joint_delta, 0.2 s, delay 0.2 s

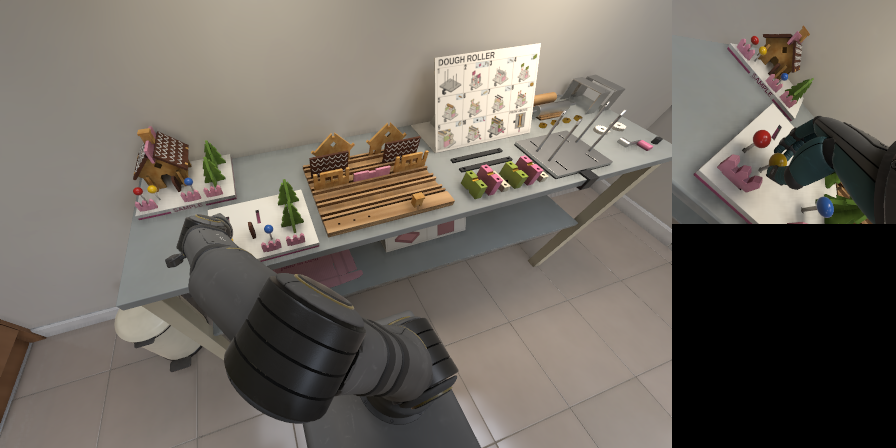R joints 85 -29 121 110 -14 24 58, 450 276 928, 10 -3 -99, 100 0 10, 16, tips 13 26 104, 18 54 105, 3 55 105. Torso joints 507. Base. Head -18 52. Camera 11 136 1472, 59 -19 -79, -31 -95 0

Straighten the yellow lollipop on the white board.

R581525567472542528435485t501510497i499492497m500496498 B500500500
